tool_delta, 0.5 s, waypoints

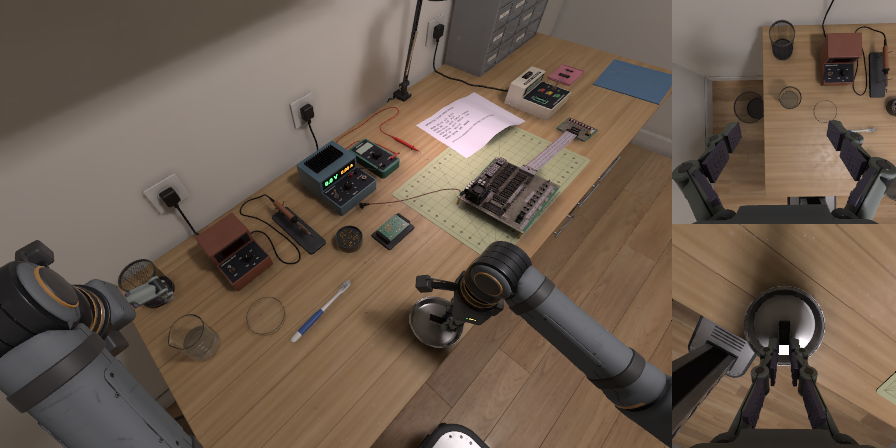R 169 679 246, -13 99 4, 26 0 96, 13. L -328 426 163, -28 91 31, 73 0 68, 106. Camera 730, -7 80 59, 100 9 0

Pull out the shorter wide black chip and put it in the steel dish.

R497499510500500501495 L500499500500500500500
